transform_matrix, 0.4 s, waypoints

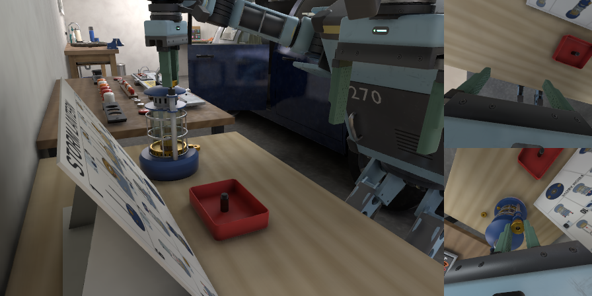R 574 -198 239, 0 0 -100, 70 71 0, 25. L 476 241 238, 0 0 -100, 0 -100 0, 110. Base. Camera 808 465 349, -45 -82 -36, -88 48 0
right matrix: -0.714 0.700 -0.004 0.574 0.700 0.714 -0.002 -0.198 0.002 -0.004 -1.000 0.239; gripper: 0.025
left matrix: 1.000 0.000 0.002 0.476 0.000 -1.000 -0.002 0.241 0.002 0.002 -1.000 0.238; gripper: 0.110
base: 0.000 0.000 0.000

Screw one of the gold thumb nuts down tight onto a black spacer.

right matrix: 0.155 0.988 -0.004 0.575 0.988 -0.155 0.000 -0.197 -0.001 -0.004 -1.000 0.238; gripper: 0.000
left matrix: 1.000 0.000 0.001 0.476 0.000 -1.000 -0.001 0.241 0.001 0.001 -1.000 0.238
